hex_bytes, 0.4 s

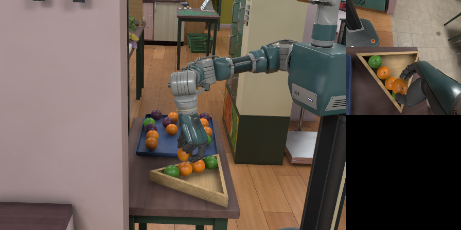R 62 549 1070, -32 90 30, 68 44 -59, 38, tips 15 19 124, 24 72 125, 6 72 125, -10 42 56, -22 42 51. Camera 1419, 1 37 93, 100 -3 0

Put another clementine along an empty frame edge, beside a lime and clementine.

6E09868EF8067D47BEC13800800800800800800800800800800800800800800800
